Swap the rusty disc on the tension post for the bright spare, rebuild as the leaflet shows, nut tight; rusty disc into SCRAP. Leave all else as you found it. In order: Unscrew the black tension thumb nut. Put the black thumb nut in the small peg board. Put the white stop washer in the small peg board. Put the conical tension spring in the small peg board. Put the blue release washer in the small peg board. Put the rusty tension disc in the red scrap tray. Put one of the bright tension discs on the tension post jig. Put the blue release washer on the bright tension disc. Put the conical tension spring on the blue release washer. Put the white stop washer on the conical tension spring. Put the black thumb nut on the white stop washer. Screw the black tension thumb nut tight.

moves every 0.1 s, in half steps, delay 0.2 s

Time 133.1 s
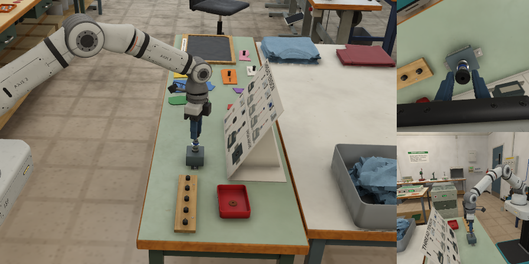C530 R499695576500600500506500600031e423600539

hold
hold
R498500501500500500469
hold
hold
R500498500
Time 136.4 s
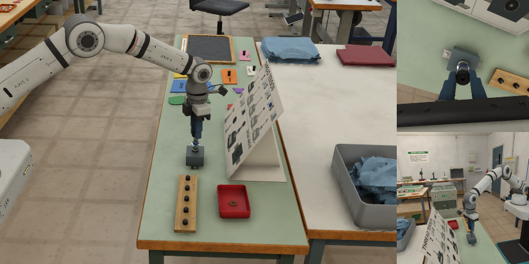C530 R499696576500600500511500401023e423600539

R497496499500616500500
R497496499500616500500
R498496501498614501500
R498496501498616501500
R498496501500616500500
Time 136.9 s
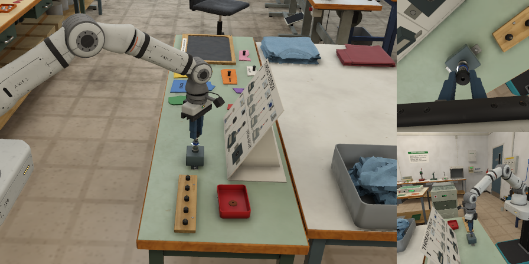C530 R499696576500600500429500430023e423600539

R498496501500616500500
R498496501500608500500
R500496500499600498500
R500496500499586498500
R500498500500570500500
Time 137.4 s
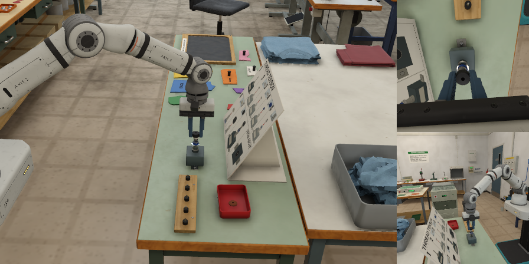C530 R499696576500600500403500525025e423600539

R500498500500544500500
hold
hold
hold
R500498500500500500520
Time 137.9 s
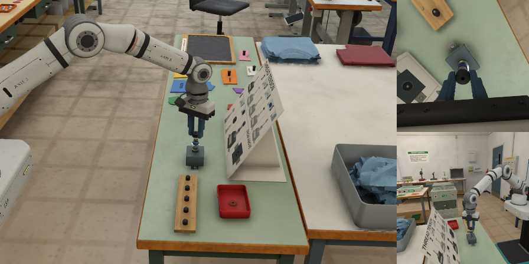C530 R499695576500600500416500555025e423600539

hold
hold
hold
hold
hold
R499490498
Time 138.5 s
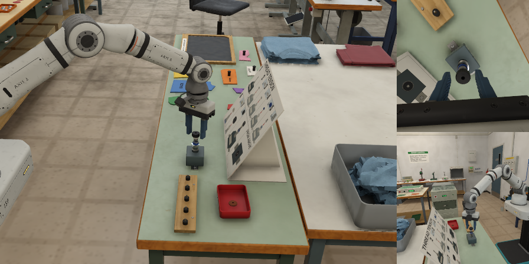C530 R499695576500600500416500555045e423600539

R499470498
R494450499502500496500
R488440496506500487500
R478440490510500478500
R467440485514500470500
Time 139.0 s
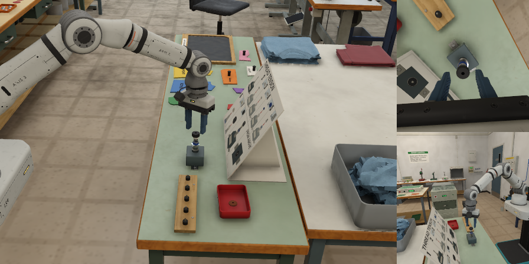C530 R497686575505600502416503555045e419594537

R461442482518500468500
R459442479517500466500
R462448481516500469500
R468456487512500474500
R479470489508500483500
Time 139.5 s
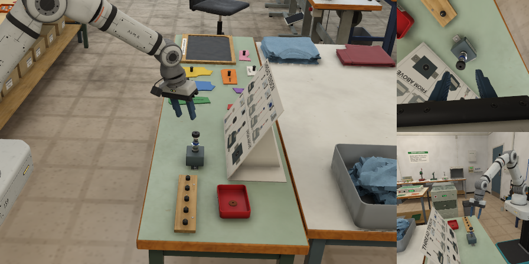C530 R489673571530594515419517556045e400571528

R490486495504500491500
hold
hold
hold
hold
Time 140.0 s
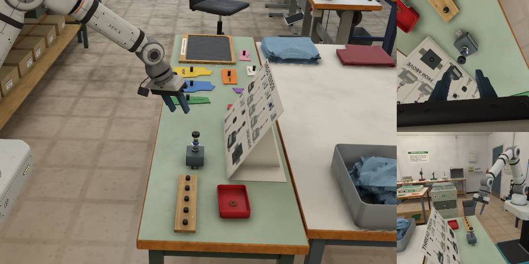C530 R486669570538591518421522557045e394566525

hold
hold
R501502502
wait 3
R499498498
hold
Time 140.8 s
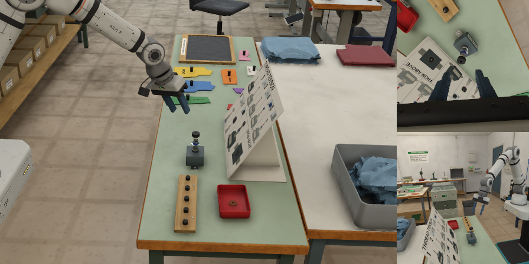C530 R486670570538591518421522557045e394567525

hold
hold
hold
hold
hold
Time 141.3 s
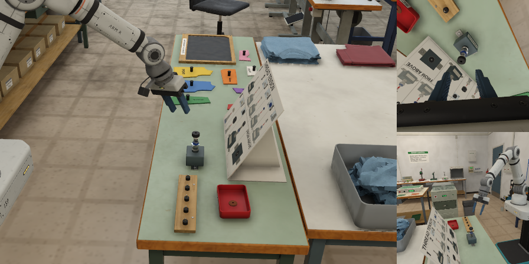C530 R486670570538591518421522557045e394566525

done
